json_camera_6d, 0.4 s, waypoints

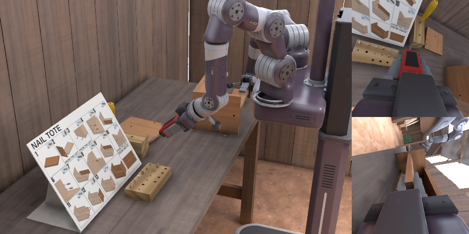R 298 -103 2165, -31 40 -86, 0 -91 -42, 20. L -13 33 1627, -60 39 70, 38 -63 68, 46. Base. Camera 1663, 0 -91 -42
{"right": {"position": [0.298, -0.103, 2.165], "rotation": [0.951, 0.131, -0.279, 0.000, -0.906, -0.424], "gripper": 0.020}, "left": {"position": [-0.013, 0.033, 1.627], "rotation": [-0.707, -0.672, -0.223, 0.382, -0.627, 0.679], "gripper": 0.046}, "base": [0.000, 0.000, 0.000]}

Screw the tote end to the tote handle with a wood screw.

{"right": {"position": [0.297, -0.103, 2.164], "rotation": [0.954, 0.126, -0.270, -0.001, -0.905, -0.426], "gripper": 0.000}, "left": {"position": [-0.040, 0.041, 1.596], "rotation": [-0.672, -0.738, 0.067, 0.379, -0.265, 0.887], "gripper": 0.036}, "base": [0.000, 0.000, 0.000]}
